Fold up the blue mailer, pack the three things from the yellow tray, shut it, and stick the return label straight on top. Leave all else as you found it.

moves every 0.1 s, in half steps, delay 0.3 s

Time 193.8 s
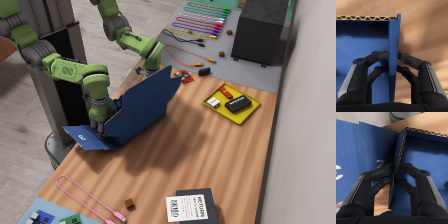C546 R451712429501600500557499582000t518502641i518514644m482506642r482494642e390663475 L492717472503600495571501570009t519512642i518487641m482488642r482512643e450670539

Lt500481489m500522489r500467478
Li500522492r500467477
hold
Rt500517490i500467482m500475485r500525485
R494514503t500511494i500475488m500482491r500518491
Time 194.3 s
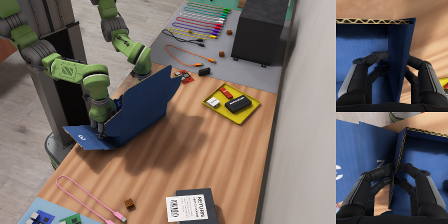C546 R451712429501600500557499582000t518502641i518514644m482506642r482494642e390663475 L491717472517598505570484569009t519513643i518488640m482489642r482513644e448670536

R493510504t500507498i500481493m500489495r500512495 Lt500480488i500521492r500466476
Rt500505499i500485495m500492497r500508497
Rt500504499i500489497m500495498r500505498 L500504506501500496500
Rt500504498i500493498m500498499r500503499 Lm500521490r500466475
Rt500503498i500495498m500499499r500502499
Rt500503499i500496499m500501500r500501500 Li500520493
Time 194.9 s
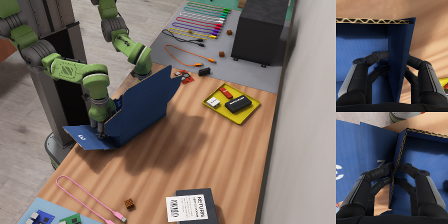C546 R451712429501600500557499582000t519499644i518513644m482507643r482493643e389663475 L492717472517598505570484569009t519513643i518488641m482489642r482513644e448670537

Rt500502499i500497499r500500501
Ri500498500m500501501r500499501 Lt499483490i500516496m500518493r500469478
L499506504504500496500t499487493i500509499m500510497r500475483
L496510501507500493500t500491495i500504502m500505500r500479487
Rt500503499i500495499m500499500r500501499 L496514501509502492500t500493496i500501502m500502501r500482489
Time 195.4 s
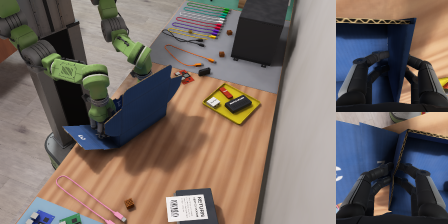C546 R450713430501600500557500582000t519498644i518514644m482509643r482491644e389664475 L492717472517598505570484569009t519513643i518488641m482489642r482513644e448670537

Rr500501500 L496516501509502492500t500494497i500501501m500500502r500485491
R500502500i500496499 Lt500495498m500501501r500487493
Rt500503499 L497512503503500497500t500497498m500502500r500489494
Lt500498499i500503500r500490495
Rr500499500 Lm500502499
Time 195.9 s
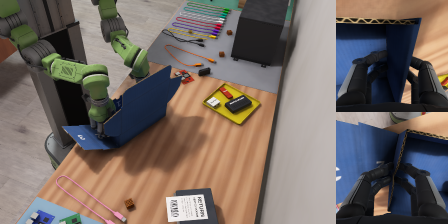C546 R450713430501600499557500582000t519499644i518514645m482509644r482491644e389664475 L492718472522597510569477568013t518513642i518483645m482484644r482513643e448670535

Lt500495498i500506498m500506498r500487493
L500506506t500486493i500520492m500519492r500475486
Rt500503499i500495499r500502499 L501504507t500480489i500529486m500528486r500467479
L500502506r500468479
Lt500481491i500529485m500528486r500468480
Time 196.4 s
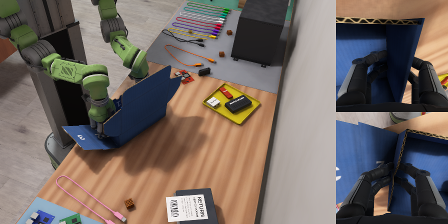C546 R450713430501600500557500582000t519499644i518514645m482509644r482490644e389664475 L491718472523597510569476568014t518513642i518484644m482484644r482513643e447670535

Rr500501500
Lt500482490m500529485
Li500531483r500469478
Lm500530484
hold
hold
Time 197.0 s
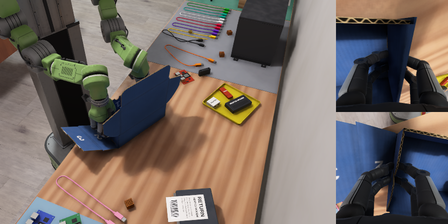C546 R450713430501600500557500582000t519499644i518515645m482509644r482490645e389664475 L492718472522597510569477568005t518507641i518487644m482487644r482508642e447670535

Lt500485491i500527486m500526487r500472481
Rr500500501 Lt500487493i500524489m500523489r500475484
L500504503t500488494i500522490m500521491r500476486
Lt500489494i500521490m500520491r500477486
Rr500502499 Lt500490494i500520491m500519492r500478487
Lt500490495i500520492
Li500519492m500518493r500479488
Rr500500499 Lt500491495
Rt500506497i501491497m500497499r500503498 L500504503500500500500t500490494m500519492r500479487
Rt500512493i501482492m500487494r500513494 L501504504493500510500i500520491r500478487
Rt500519488i500472485m500478488r500522488 L503502506482500521500
Ri500471485 L503502506477500525500
Rt499518488 L503502506476502527500t500490495i500521491m500520491
R500502503r500520489 L503500506476502527500
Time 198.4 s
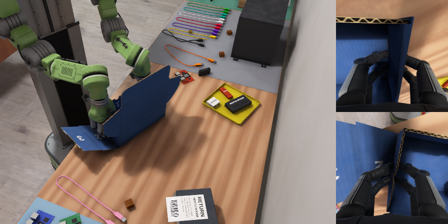C546 R450713430501600500557500582000t519500644i518514645m482507643r482492644e389664475 L492718472518598506570483569005t518507641i518487644m482487644r482507641e448670536

R499504501 L501500504476500527500t500491496i500521490m500521490r500480489
R499506501 L503500503476500527500i500522488m500522489
L503498503476500527500r500482490
L503498503476500527500i500523488m500523488
Rt500518487i501471484m500481490r500519490 L501498501476500527500t500493497m500524488
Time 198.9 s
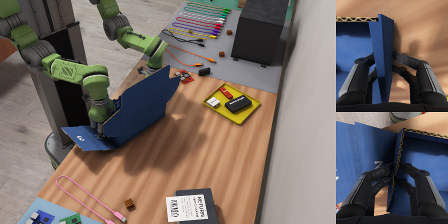C546 R450713430501600500557500582000t518501643i518514645m482506643r482493643e389664475 L492718472493598484570516569003t518506640i518486645m482486645r482505640e450671542

L501498501476500527500
L501498501476500527500
L500504503483500520500i500521489m500523488
L500510503
R499508501 L500516503t500488495i500519491m500521489
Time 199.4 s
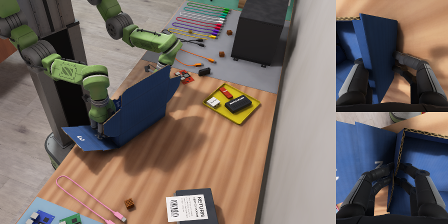C546 R450713430501600500557500582000t518501643i518514645m482506643r482493643e389664475 L492718472472589464563545563004t518508641i518487645m482487645r482508641e453672546

L500522503
Rt500519487m500482490r500518491 L500528503t500490496i500522488m500524487r500480492
L500532503
L500532503
hold
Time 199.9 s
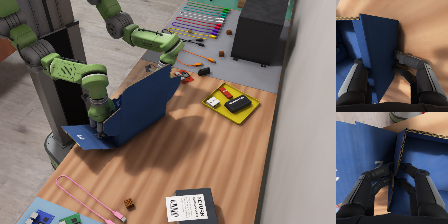C546 R450713430502600499557499582000t518501643i518514645m482506643r482493643e389664475 L492718472470587462562548562005t518508641i518487644m482487645r482509640e454672546

hold
L496532504496502507500t500494498i500519491m500520490r500485495
Ri501470483m500482491r500517492 L494532506499500504500t500496499i500516493m500517492r500488497
L494532506499500507500t500498500i500514494m500515493r500490498
Li500512495m500514494r500492499
L494530506t500499501i500512496m500513495r500493500
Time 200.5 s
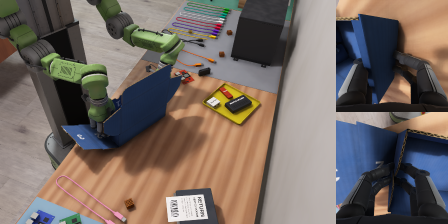C546 R450713430502600499557499582000t519501643i518514645m482506643r482493643e389664475 L492718472471588462563547562005t518508641i518487644m482486645r482508640e454672546

Rt499520486i501470483m500483491 Lt500500501i500511496r500494500
Li500510496m500512495
Lt500500501i500510497
Lm500511496r500494499
hold
Rr500516493 L494528506t500501501i500508498m500509497r500495500
